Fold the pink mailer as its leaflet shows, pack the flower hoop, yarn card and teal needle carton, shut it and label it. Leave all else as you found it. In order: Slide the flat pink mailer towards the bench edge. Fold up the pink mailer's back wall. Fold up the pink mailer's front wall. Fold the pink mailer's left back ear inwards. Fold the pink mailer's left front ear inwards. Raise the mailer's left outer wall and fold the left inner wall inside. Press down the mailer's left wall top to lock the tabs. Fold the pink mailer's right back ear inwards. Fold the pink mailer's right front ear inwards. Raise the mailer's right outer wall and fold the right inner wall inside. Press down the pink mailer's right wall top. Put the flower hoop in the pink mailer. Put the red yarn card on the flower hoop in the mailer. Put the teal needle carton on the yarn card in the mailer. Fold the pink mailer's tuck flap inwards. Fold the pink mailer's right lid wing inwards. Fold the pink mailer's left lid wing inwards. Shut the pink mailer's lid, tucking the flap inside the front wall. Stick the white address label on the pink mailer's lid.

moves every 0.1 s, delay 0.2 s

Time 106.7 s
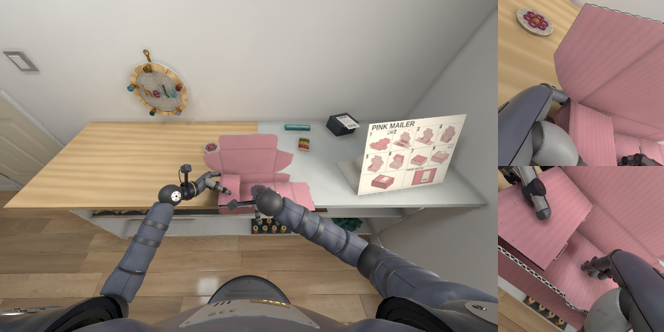C550 R503653330499600495489505599096t516491623i521605625m504604625r487608621l472605602e578622275 L473642350591541507521470407096t514513623i523394624m506394626r490460566l479461559e413629247 E500550

Rt499500500m501511500
Lt498496501
Rm502512499 Lt498496501
Li499512503
hold
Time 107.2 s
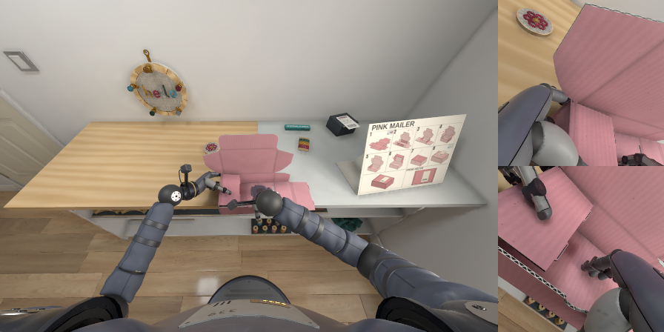C550 R503653330499600495489505599096t515491623i521605625m504605625r487608621l472605602e578622275 L473642350591541507521470407096t515512623i523395625m506394626r490460566l479461559e413629247 E500550

Rm502512499 Lt498497501
Rt500497500 Li500508502
Rt500496500
Rm502513498 Li499506502
hold
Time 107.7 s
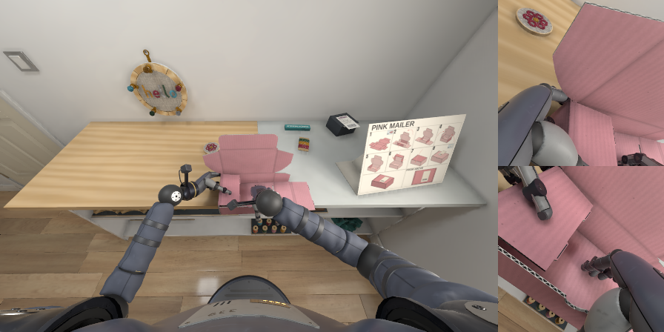C550 R503653330499600495489505599096t515487623i521605625m504606625r487608621l472605602e578622275 L473642350591541507520470407096t515512623i524398625m506394626r490460566l479461559e413629248 E500550

Li499508502
Li499511503
R502509500 Lt499498500
R502500497t501502501m502507500
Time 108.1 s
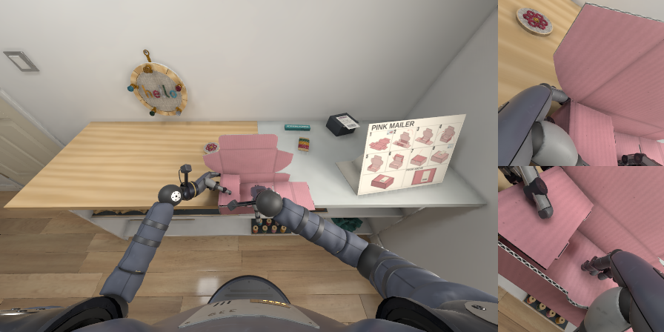C550 R503653330499600494489506599096t515486622i521605624m504611624r487608621l472605602e578622275 L473642350591541507520470407096t515512623i524397625m506394626r490460566l479461559e413629247 E500550

R502488494m502503501 Li498508502
R500472492m501497501e497495511
R498464492499498500500t500499500m499491501e496493515 Lt497497501
R497469498501492500500m498491501 Li499502500
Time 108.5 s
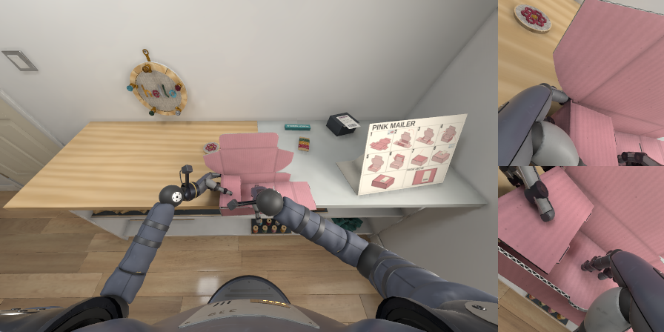C550 R503647326499600490489509599096t516488623i521605624m506617624r487608621l472605602e577621276 L474642349591541506520469407096t516513622i523403627m506394626r490460566l479461559e413629246 E500550

R498478505501487500500m498493501 Li500501500
R500482509502484500500m499497500 Lt496496501
R500483509503483500500
R500483508503483500500 Li500499500
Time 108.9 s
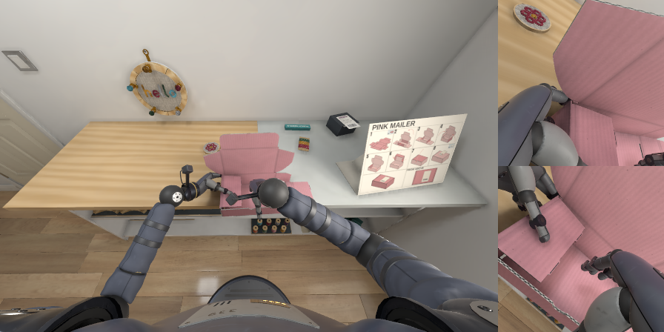C550 R502635328501600493472507596096t515487623i521605624m504607625r487608621l472605602e579617282 L474642349591541506520469407096t516513623i523404627m506394626r490460566l479461559e413629246 E500550

R500486508503483501500
R500493507503483502500
R501499506502483502500
R501501506502483502500 Li500500499
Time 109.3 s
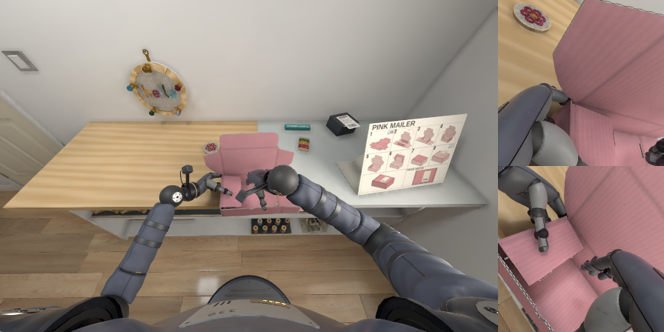C550 R502630331501600498451503587096t515487623i521605624m504607625r487608621l472605602e584612285 L474642349591541506520469407096t515512623i523402626m506394626r490460566l479461559e413629246 E500550

R500502506502484502500
R500502506502484503500 Li500499500
R501501506502483503500 Lt497497500i500502501
R501501505502483502500 Li500504502
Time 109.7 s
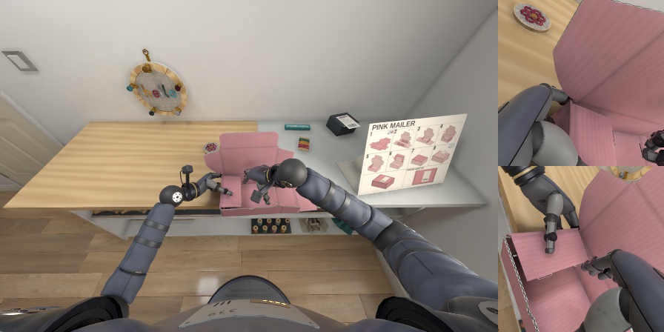C550 R502630334498600501428498569096t515487623i521605624m504607625r487608621l472605602e589609285 L474643349591541506520469407096t515512623i523401626m506394626r490460566l479461559e413629246 E500550

R500502505502483502500 Li500503501
R499503506502483502500
R497504507501483503500 Li500501500
R493506508501483504500 Lt497496500i500497499
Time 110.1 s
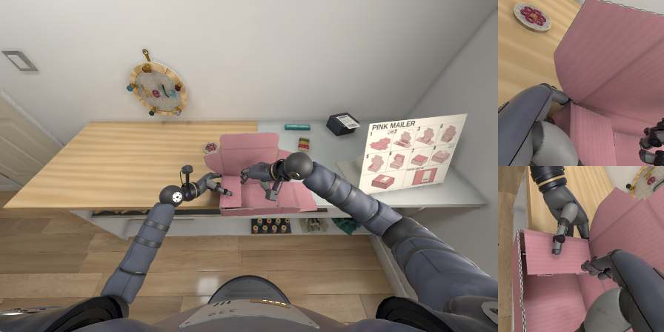C550 R502631337494600503412494547096t515487623i521605624m504607625r487608621l472605602e593605287 L474643349591541506520469407096t515512623i523403627m506394626r490460566l479461559e413629246 E500550

R490509509502484505500 Li501494498
R489509510502484505500 Li501493497
R489510510501485504500 Li501492497
R491513507501488503500 Lt497497501i500491497
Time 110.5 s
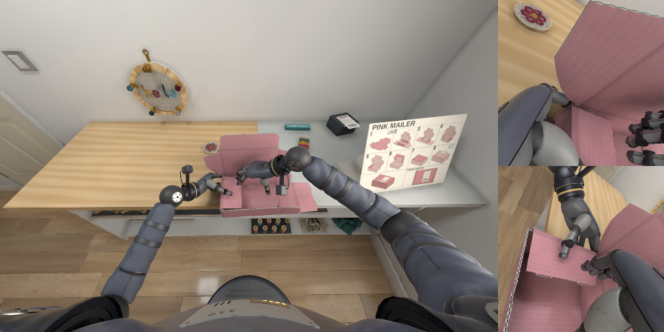C550 R498634340488599503404487527096t515487623i521605624m504607625r487608621l472605602e590604290 L474643349591541506520469407096t515510623i523403627m506394626r490460566l479461559e413629246 E500550

R494516505501492501500 Li500491497
R497518502500496499500 Li500492497
R499518500500499498500 Lt497497500
R499512499 Li500499500
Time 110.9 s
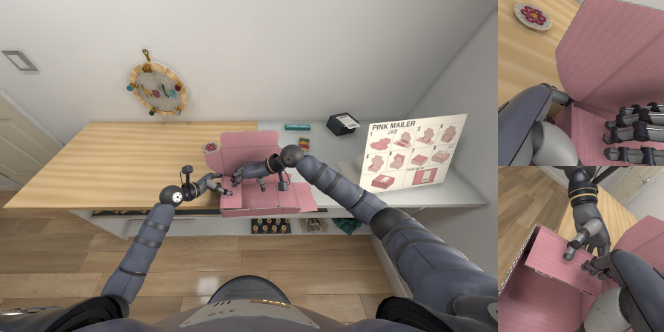C550 R495640343484599502402484511096t515487623i521605624m504607625r487608621l472605602e586605292 L474643349591541506520469407096t515510623i523395625m506394626r490460566l479461559e413629246 E500550

Rm500498501 Lt502503500
Lt502505500i500501500
R501502500m500497501 Lt502504500i500501500
Rm500497501
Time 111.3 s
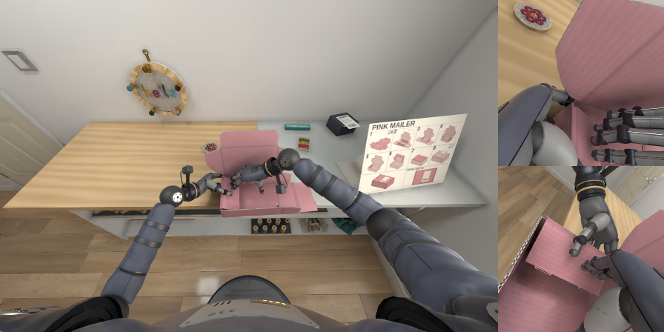C550 R494643343485599502402485510096t515487623i521605624m504609624r487608621l472605602e585606291 L474643349591541506520469407096t513509623i524393624m506394626r490460566l479461559e413629246 E500550

Rm500497501
R501503499t500495497i500507496m500504498r500506497l500504497
R503506498500500498500t500489494i500515491m500514491r500514491l500513490
R505509498499499497500t503484490i500517489m500515489r500512492 L501500500501500499500
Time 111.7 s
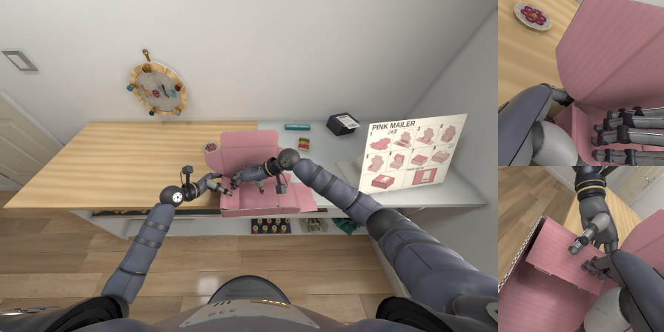C550 R494643343485599502402485510096t516486622i521606624m504608625r487609621l472605602e585606291 L474643349591541506520469407096t515512623i523395624m506394626r490460566l479461559e413629246 E500550

R505509498499499497500t500488493m500512490r500508494 L501500500501500498500
R505509497500499498500t499494496i500506495m500510492r500505496l499505496 L501501499501500498500
R505509497500499498500t498499499i500503498m500505497l499503497 L501501500501500498500
R504509497500499497500t499500499i501500499m500500501 Lr500500501
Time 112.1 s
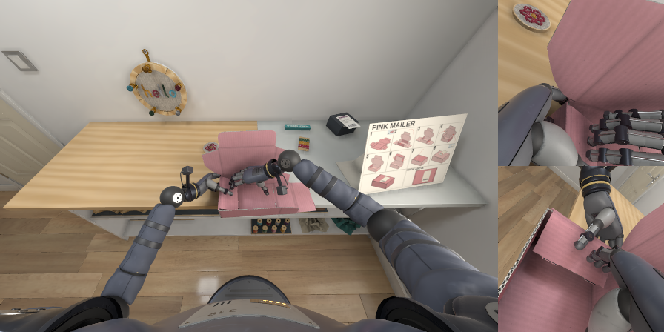C550 R497646342487599501401487509096t516471614i520624612m504624612r487621612l472617592e586607290 L475643349592539507519470407096t515512623i523395624m506394626r490460566l479461559e413629245 E500550

R502508498500499497500m500497503 L501500500501500498500
R500507499499499497500i502496502m500497503
R499506500499500496500m500497503 L501501500501499498500
R498506500500500496500i501497502 L502501500
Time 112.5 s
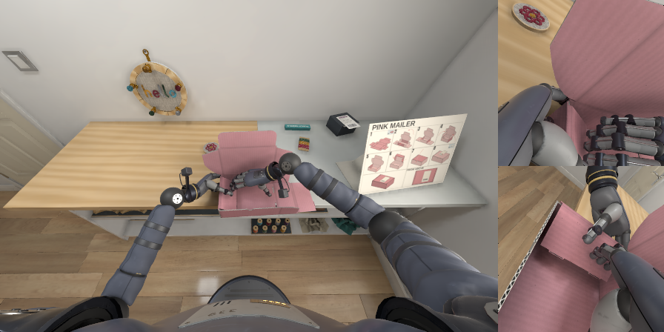C550 R498649341490599501401490508096t515471613i521624611m504625613r487624610l471619590e586607290 L475643349593537507519471406096t515512623i523395624m506394626r490460565l479461559e413630245 E500550

R498505500500500497500 L502501499501500498500
R498505500500500497500i501498502m500500499 L502501499
R497504500500500497500 L502502500500500499500r500500502
R496503500500500497500i500499501 L502501500501499498500
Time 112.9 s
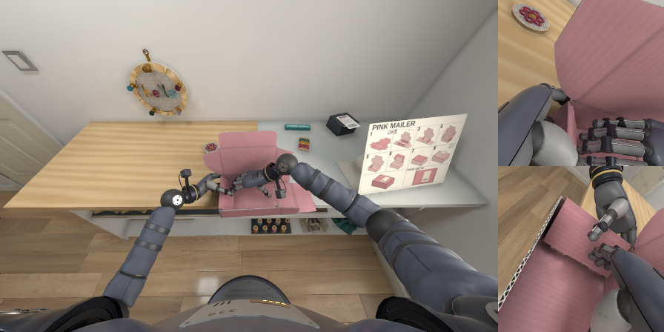C550 R497651341494600501401493508096t515471613i522622613m504623615r487624610l471619590e584607291 L475643349594534508519472406096t515512623i523395624m506394626r490460566l479461559e413630244 E500550

R496502500500500497500
R496502499500500497500 L502501499501500498500
R495502499500500497500i500501499 L502501499501500498500
R495503500 L502501500
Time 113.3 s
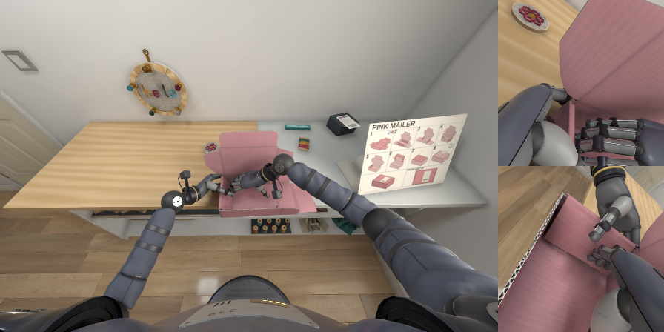C550 R496652341497600501400497508096t515471613i521621614m504623614r487624610l471619590e582607293 L475643349594532509519473406096t515512623i523394624m506394626r490460566l479461559e414630243 E500550

R493504500i500502499 L502501500500500499500
R491504500i500503499
R489504499m500502500 L504501500
R487503498i500507497 L506501500
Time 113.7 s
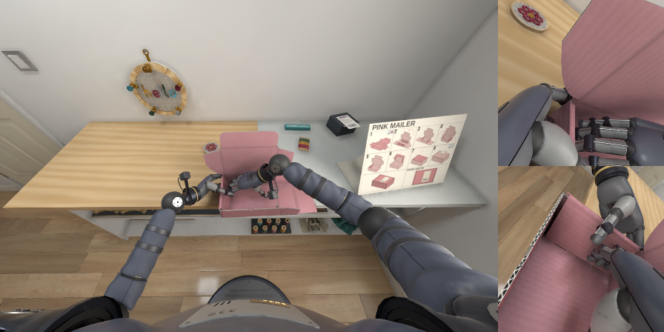C550 R493653341499600501400499508096t515471613i521618615m504621615r487624610l471619590e580607293 L475643349595531510518473405096t515512623i523394624m506394626r490460566l479461559e414630243 E500550

R486503498499499498500i500509496m500506499 L508500500
R486504498i500511495m501508498 L510500499
R486504498i500513493m501509497 L513500499
R486504497i500515492m501511496r500504499
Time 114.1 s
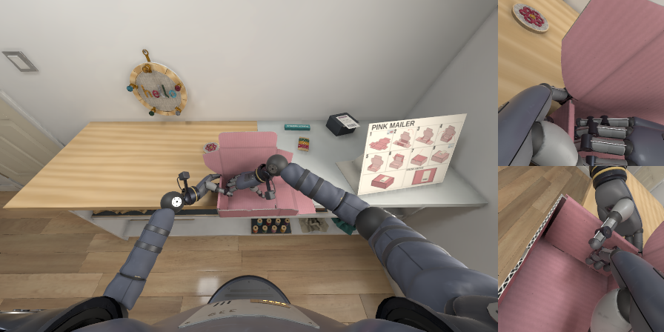C550 R491653342498600501400497509096t515471613i521615617m504617617r487621612l471619590e578608294 L474643349594532510519474405096t515512623i523394624m506394626r490459564l479461559e413630244 E500550

Ri500516491m501512496r500505498 Lr500502505
Ri500517490m501514495
Ri500516490m501514495r501504498 Lt499500500
R491503498i500514490m502513494 L514500498
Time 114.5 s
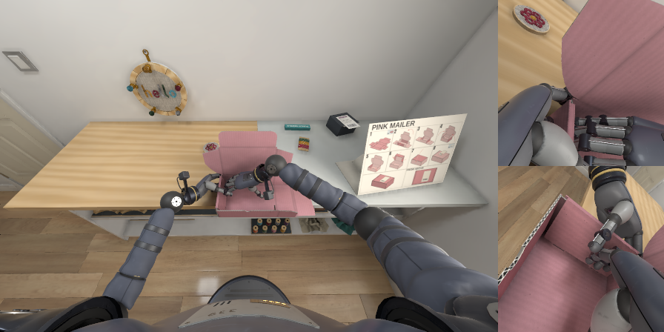C550 R490653341497600501400497509096t515471613i521620615m503619617r487624611l471619590e578608294 L474643349594532510519473405096t517513623i523394624m506394626r490459564l479461559e413630244 E500550

Rm502513493r500499500 Lt498499500r501501505
Ri500508494 Lt498499500r501501506
Ri499507495m501513493r499499500
Ri499506495
